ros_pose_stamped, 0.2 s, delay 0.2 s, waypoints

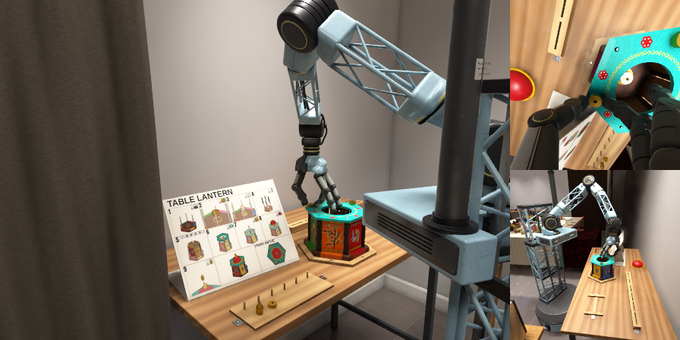R 621 166 980, 0 0 -100, -74 -67 0, 22, tips 0 -23 176, 30 98 175, 0 22 178, -30 99 175. Base. Camera -551 699 1377, 94 -26 -21, -27 -96 -2
pose: {position: {x: 0.6205, y: 0.1662, z: 0.9802}, orientation: {x: -0.915, y: 0.404, z: 0.001, w: 0.002}}
gripper: {position: 0.0216}
thumb: {thumb_x: 0.0000, thumb_y: -0.0229, thumb_z: 0.1756}
index: {index_x: 0.0303, index_y: 0.0981, index_z: 0.1755}
middle: {middle_x: 0.0000, middle_y: 0.0220, middle_z: 0.1782}
ring: {ring_x: -0.0303, ring_y: 0.0986, ring_z: 0.1752}
base: {forward: 0.0000, left: 0.0000, turn_left: 0.000}

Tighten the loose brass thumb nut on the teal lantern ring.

pose: {position: {x: 0.6208, y: 0.1651, z: 0.9820}, orientation: {x: -1.000, y: 0.026, z: 0.001, w: 0.001}}
gripper: {position: 0.0293}
thumb: {thumb_x: 0.0000, thumb_y: -0.0274, thumb_z: 0.1757}
index: {index_x: 0.0303, index_y: 0.0990, index_z: 0.1749}
middle: {middle_x: 0.0000, middle_y: 0.0254, middle_z: 0.1772}
ring: {ring_x: -0.0303, ring_y: 0.0989, ring_z: 0.1751}
base: {forward: -0.0009, left: 0.0000, turn_left: -0.001}
